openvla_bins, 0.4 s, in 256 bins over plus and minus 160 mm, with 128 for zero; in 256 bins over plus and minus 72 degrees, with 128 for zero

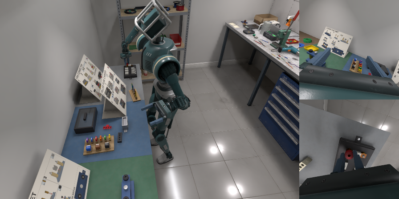R -245 -394 1939, 4 76 65, 81 -41 42, 25. L -12 91 998, -91 35 -24, -42 -62 67, 110. Base. Camera 1029, -4 -76 -65

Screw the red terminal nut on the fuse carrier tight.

128 128 128 131 163 159 42 128 128 128 128 128 128 255 128 128 128
